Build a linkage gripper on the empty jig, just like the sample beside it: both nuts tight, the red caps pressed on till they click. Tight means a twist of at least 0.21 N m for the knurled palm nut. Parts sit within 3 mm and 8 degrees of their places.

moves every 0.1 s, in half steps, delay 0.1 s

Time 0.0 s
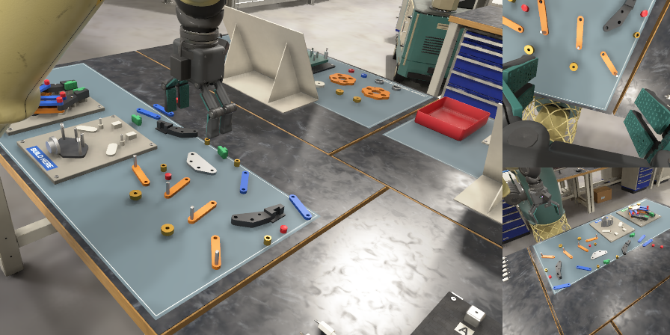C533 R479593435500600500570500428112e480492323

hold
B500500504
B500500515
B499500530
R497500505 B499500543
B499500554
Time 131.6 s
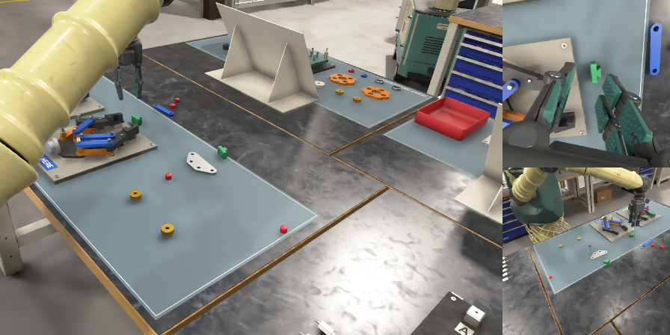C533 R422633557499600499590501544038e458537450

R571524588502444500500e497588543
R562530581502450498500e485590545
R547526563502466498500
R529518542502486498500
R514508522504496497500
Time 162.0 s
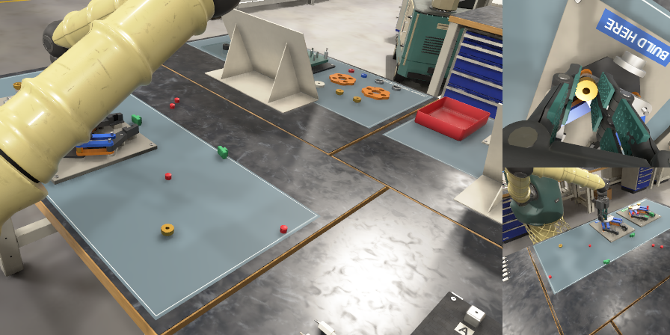C533 R399639497500600500434500575025e481528428

R496500499500610500500e463456496
R496500499500612500500
R496500499500612500500e454450493
R498500498500610500500
R498500498500610500500e444450495
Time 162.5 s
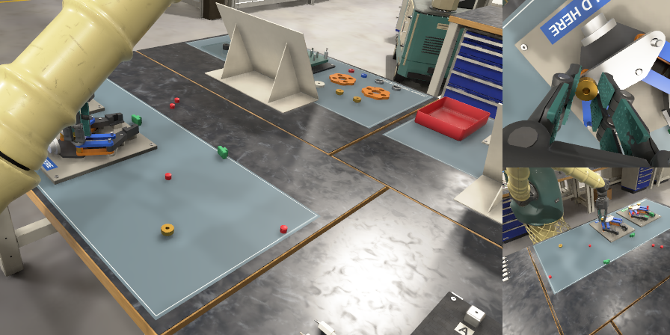C533 R399639497499600500531500595025e470515426

R498498498500612498500e441450495
R498498500500610498500
R498498500500610498500
R498498500500610498500e422450492
R498498500500610498500
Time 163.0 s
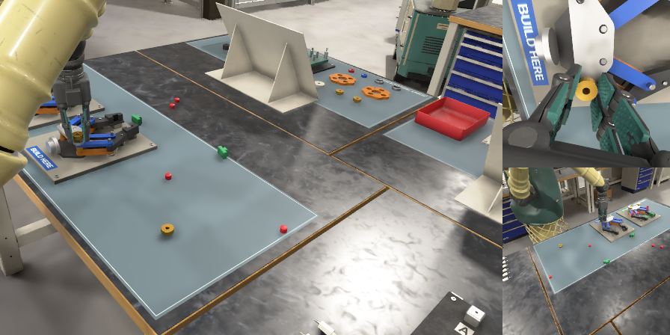C533 R398639497500600500598500521025e452502425

R500498500500610498500e414456491
R500498500502608498500
R500498500502608498500e410464492
R500496500500608498500
R500496500500608498500
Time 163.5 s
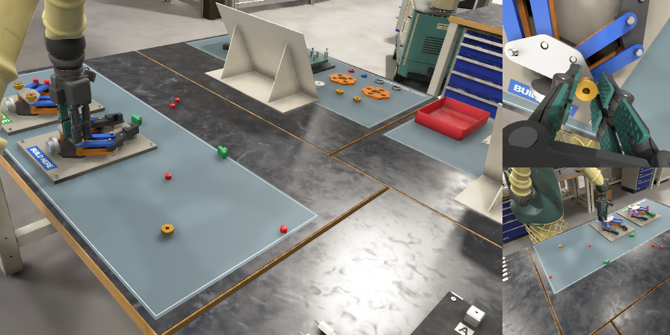C533 R398639497499600500567501426025e428492423

R500496500500608498500
R500496500500608498500e406484493
R500496500499606496500
R500496500499606496500e404492493
R500494500500582498500
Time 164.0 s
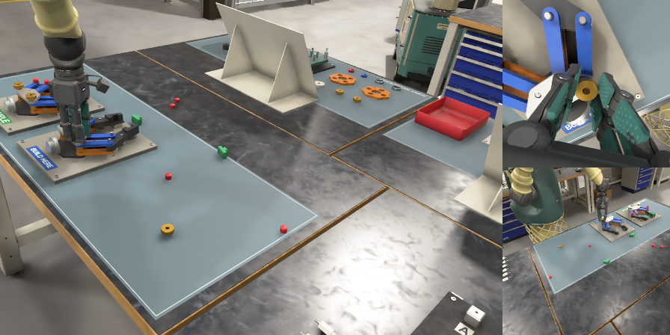C533 R398639497499600500471500404025e403489422

R502494500500538498500
R502494500500510498500
hold
hold
R500500500500500500500
